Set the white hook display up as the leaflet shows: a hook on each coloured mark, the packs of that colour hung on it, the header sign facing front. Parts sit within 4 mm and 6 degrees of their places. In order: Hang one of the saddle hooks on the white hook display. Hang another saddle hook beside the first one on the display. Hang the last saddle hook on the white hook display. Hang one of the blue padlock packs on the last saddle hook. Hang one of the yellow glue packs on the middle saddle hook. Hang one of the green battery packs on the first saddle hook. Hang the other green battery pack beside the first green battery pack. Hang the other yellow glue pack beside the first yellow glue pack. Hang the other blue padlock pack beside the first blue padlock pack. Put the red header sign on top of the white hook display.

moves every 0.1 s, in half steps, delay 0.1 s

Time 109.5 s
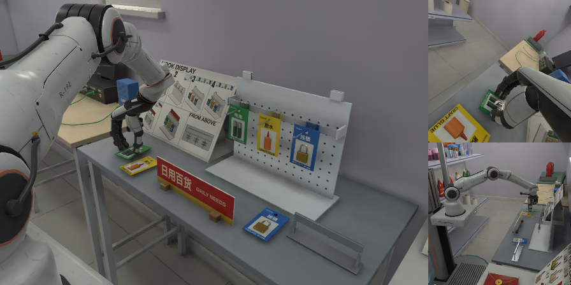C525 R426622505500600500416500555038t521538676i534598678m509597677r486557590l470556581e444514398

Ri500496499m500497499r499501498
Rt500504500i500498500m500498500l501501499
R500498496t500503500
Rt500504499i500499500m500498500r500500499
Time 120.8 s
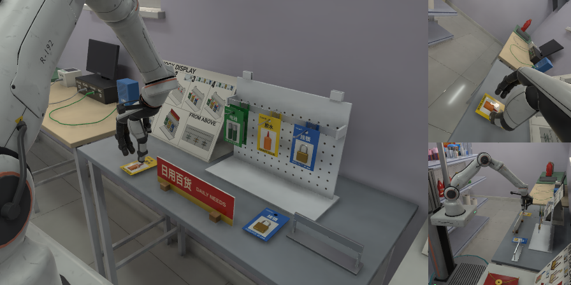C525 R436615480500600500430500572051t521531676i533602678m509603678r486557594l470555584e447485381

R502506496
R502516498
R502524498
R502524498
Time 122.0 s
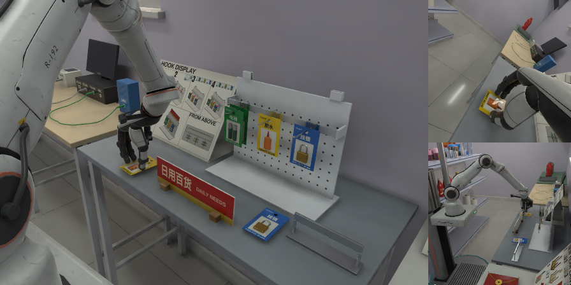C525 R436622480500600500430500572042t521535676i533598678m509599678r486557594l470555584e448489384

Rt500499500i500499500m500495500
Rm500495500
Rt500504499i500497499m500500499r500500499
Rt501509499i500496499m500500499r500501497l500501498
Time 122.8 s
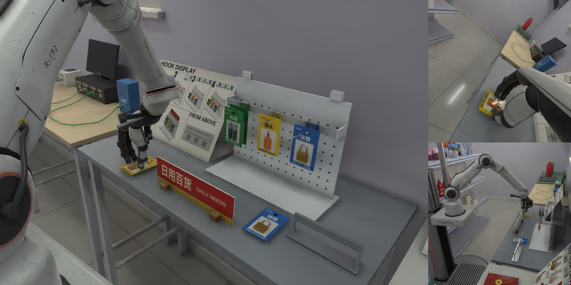C525 R436622480500600500430500572034t522540676i534594678m509595677r486557589l470556581e448489383

hold
Rt500503500i500498500m500498500r500501499
R502498496t500504499i500497499m500497499
Rt500505499i499496499m500496499r500501498l500501499
Rt500505499r500501498l500501498
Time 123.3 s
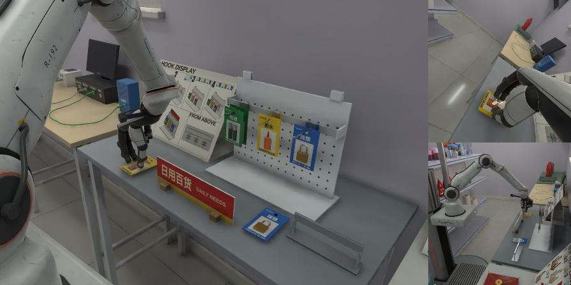C525 R436621480500600500430500572028t522543676i534591677m509593677r486558588l470556579e448488383

R500498498t500506499i500497500m500496499r500501497l500501498
Rt501507499l500500498
Rt501508498i500497499m499495498r499500498l500500498
R500496496t501509497r499500498l501501498
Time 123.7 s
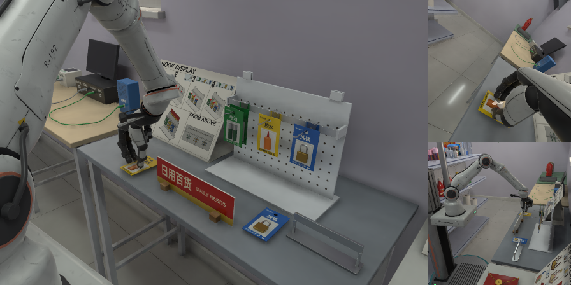C525 R436621480500600500430500572027t521543676i533589677m509593677r486559584l469557576e448488383

Rt501510497i499497499m499494498r500501498
Rt501511497i499496499r500501498l501501498
Rt502512497m500493498r500501498l500501498
Rt502513497i500495499r500501498
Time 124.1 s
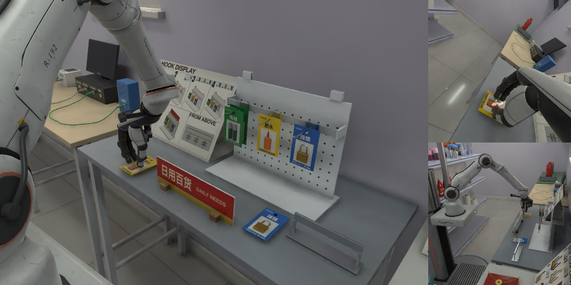C525 R436621480500600500430500572026t521543676i533589677m509593678r486560582l469559574e448488383

hold
Rm500492497r500501498l500500499
R500494498
R500482498502500498500
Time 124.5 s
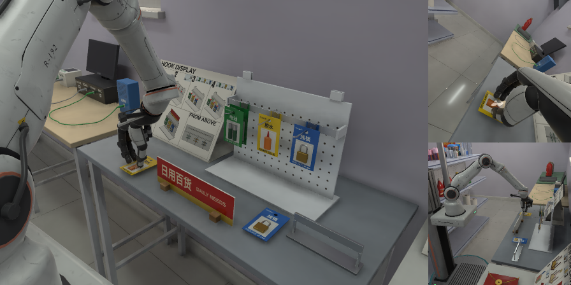C525 R436621480500600500430500572026t521544676i534589677m509593678r486561580l469559573e448488383

R500468496506500496500
R499456490513500489500
R503450486518502480500
R508442475522502476500
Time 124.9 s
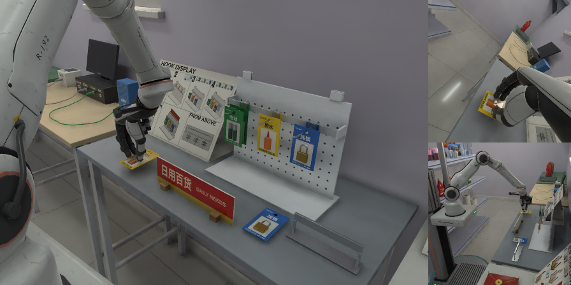C525 R437613479509599509431500572026t521544676i534589677m509593678r486561580l469559573e445480376

R517432466524500476500
R531426457524500476500
R542426454522500476500
R554428453520500478500
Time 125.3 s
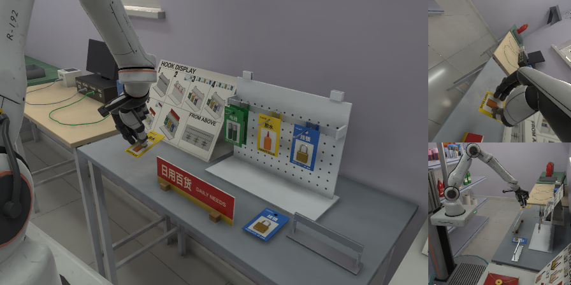C525 R444596472527592527431498573026t521544676i534589677m509593678r486561580l469559573e441465358

R562436455516500481500
R573448456516500481500
R579456455516500481500
R582466453518500480500
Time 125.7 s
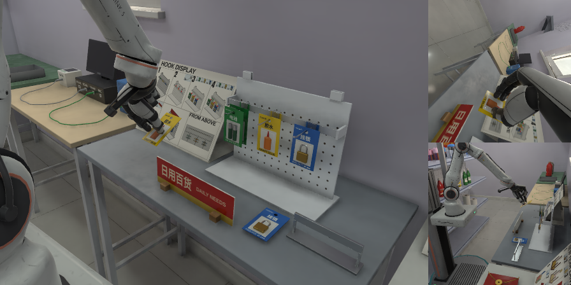C525 R460583463539583540431498572026t521544676i534589677m509593678r486561580l469559573e441458342

R586472453520500478500
R588484453520502476500
R590492452522502476500
R588502453524502474500
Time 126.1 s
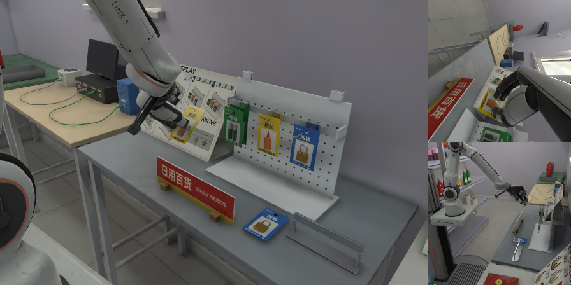C525 R479579453551568553430497572026t521544676i534589677m509593678r486561580l469559573e443456334

R582510453526502474500
R576518454526502474500
R575520456526502472500
R571524456526502472500
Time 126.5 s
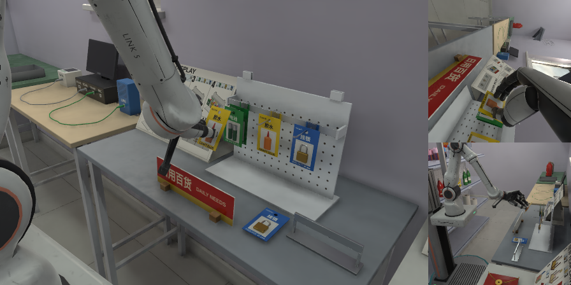C525 R497581444562545564430496571026t521544676i534589677m509593678r486561580l469559573e451459338

R564528455526504474500
R557530457524504474500
R553532461524502474500
R542526472520502478500
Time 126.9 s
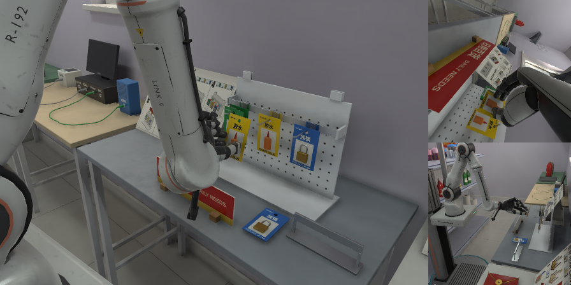C525 R510585435569520569430496571026t521544676i534589677m509593678r486561580l469559573e470469348

R533520483515502485500
R526510502
R521504516504500498500
R511498513
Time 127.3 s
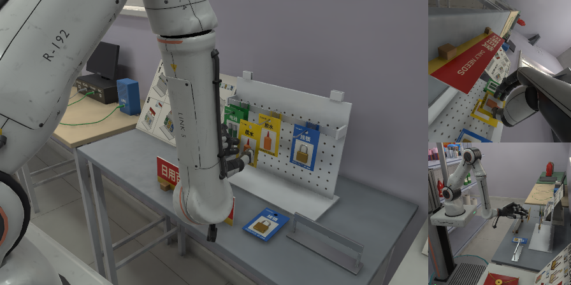C525 R516588435571511570430496571026t521544676i534589677m509593678r486561580l469559573e478476352

hold
hold
hold
hold
R504496504496496502500
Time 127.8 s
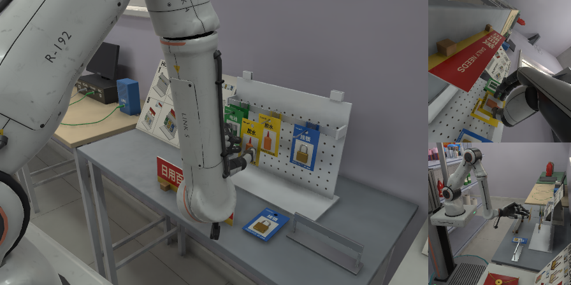C525 R516588435571511570430496571026t521544676i534589677m509593678r486561580l469559573e478476352

R511494507495494506500
R513496507497496506500
R509498507
R509498509
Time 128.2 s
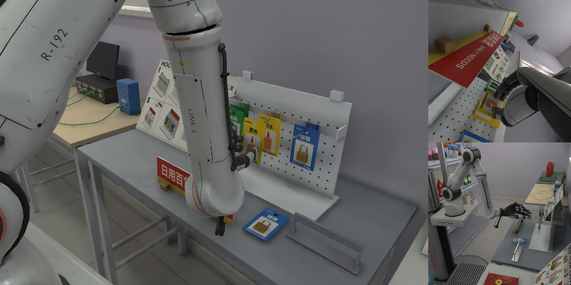C525 R518588437568515572428496569026t521544676i534589677m509593678r486561580l469559573e478475351

R509500509
R509502507
R509502507
R511506511504500496500
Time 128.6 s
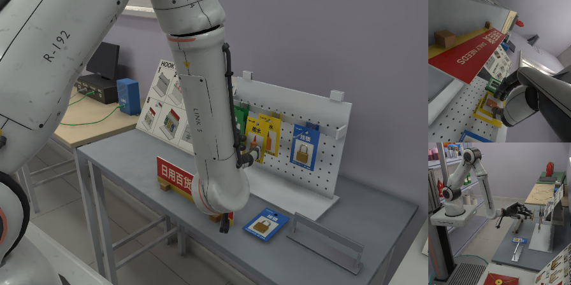C525 R521588439568515572428495569026t521544676i534589677m509593678r486561580l469559573e479476352

R515508517507500493500
R520506520509500491500
R520504518509500491500
R517504517509500491500
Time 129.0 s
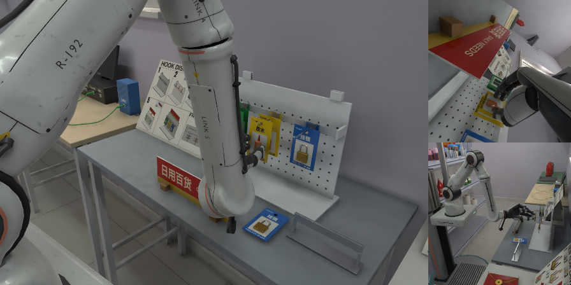C525 R524590443569508572428496569026t521544676i534589677m509593678r486561580l469559573e484482356

R513506513507500491500
R509506507
R504504502502500498500
Rt501507498i499499499m499496498r500499502l501499502
